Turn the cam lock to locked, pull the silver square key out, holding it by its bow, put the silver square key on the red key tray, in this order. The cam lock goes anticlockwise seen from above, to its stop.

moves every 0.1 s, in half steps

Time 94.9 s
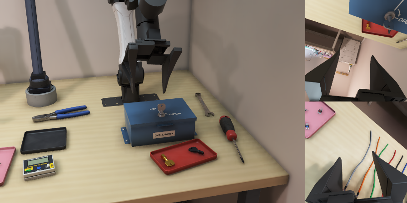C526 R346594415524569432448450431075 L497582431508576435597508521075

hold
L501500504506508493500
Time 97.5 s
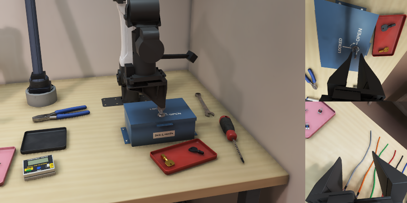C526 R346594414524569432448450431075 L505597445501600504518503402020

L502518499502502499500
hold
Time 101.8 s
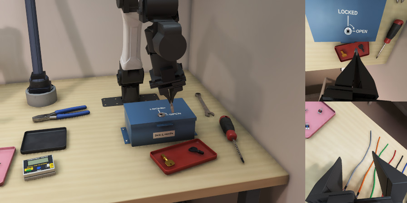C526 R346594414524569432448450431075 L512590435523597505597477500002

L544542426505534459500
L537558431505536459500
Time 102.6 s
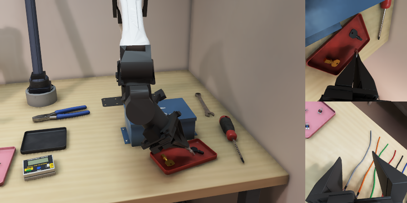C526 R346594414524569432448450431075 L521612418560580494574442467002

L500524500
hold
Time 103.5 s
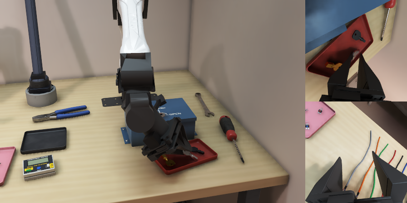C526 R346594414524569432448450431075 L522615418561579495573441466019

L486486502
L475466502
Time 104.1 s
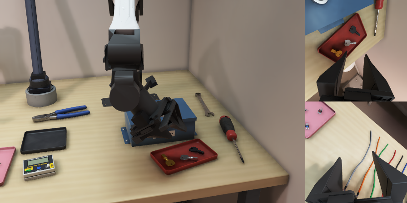C526 R346594414524569432448450431075 L515600418561579495574442466054

L493434503
hold
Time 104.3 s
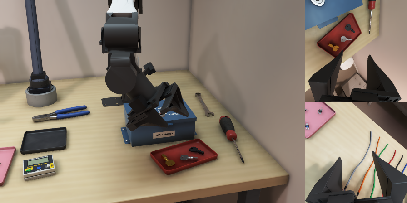C526 R346594414524569432448450431075 L514592418561579494574441466060

L499492503
hold
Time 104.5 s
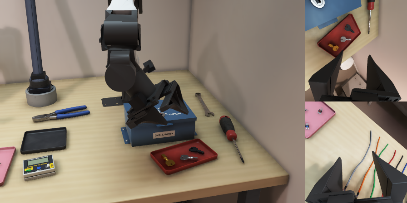C526 R346594415524569432448450431075 L514592419561579495574442466060

hold
hold
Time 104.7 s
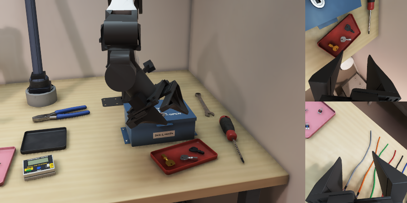C526 R346594414524569432448450431075 L514592419561579495574442466060

hold
hold
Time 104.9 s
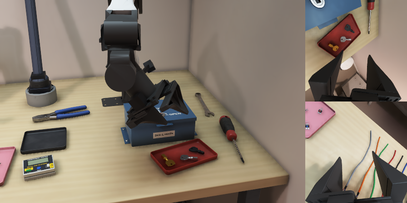C526 R346594414524569432448450431075 L514592419561579495574442466060

hold
hold
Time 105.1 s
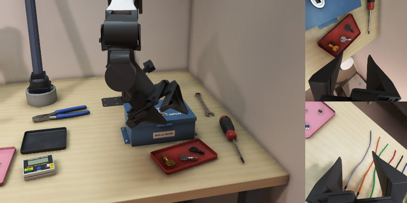C526 R346594414524569432448450431075 L514592419561579495574442466060

done
